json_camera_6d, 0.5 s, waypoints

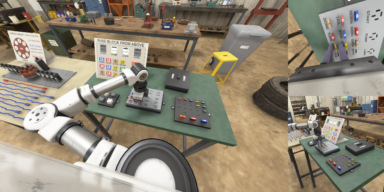R -21 37 602, 0 64 77, 24 -75 62, 20. Base. Camera 541, 0 -64 -77
{"arm": {"position": [-0.021, 0.037, 0.602], "rotation": [-0.971, -0.185, 0.152, 0.239, -0.748, 0.619], "gripper": 0.020}, "base": [0.000, 0.000, 0.000]}

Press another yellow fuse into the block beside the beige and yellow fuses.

{"arm": {"position": [-0.012, 0.026, 0.589], "rotation": [-0.971, -0.185, 0.153, 0.240, -0.748, 0.618], "gripper": 0.020}, "base": [0.000, 0.000, 0.000]}
